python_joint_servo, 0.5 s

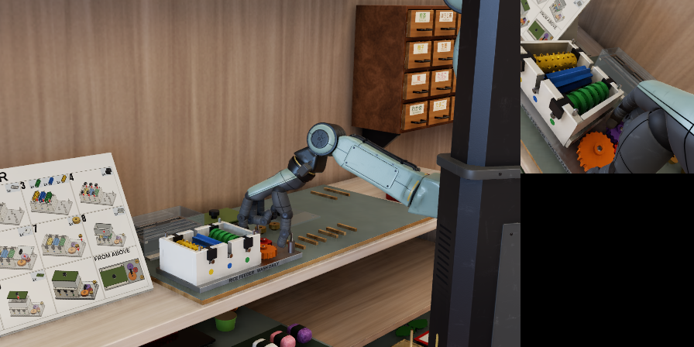R joints -44 -10 120 13 -74 -8, 329 341 68, -9 8 -99, 57 82 1, 43, tips 19 13 149, 20 98 150, 8 52 89, -13 48 79. Torso joints 701. Base. Camera -1117 628 579, 95 -18 -24, -19 -98 1
arm.servo_j([-0.774, -0.170, 2.099, 0.220, -1.297, -0.141])
arm.gripper.move(0.043)
arm.move_thumb(0.019, 0.013, 0.149)
arm.move_index(0.020, 0.098, 0.150)
arm.move_middle(0.008, 0.052, 0.089)
arm.move_ring(-0.013, 0.048, 0.079)
torso.move(0.701)
base.move(0.000, 0.000, 0.000)

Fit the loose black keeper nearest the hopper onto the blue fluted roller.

arm.servo_j([-0.774, -0.148, 2.165, 0.216, -1.384, -0.122])
arm.move_index(0.020, 0.099, 0.150)
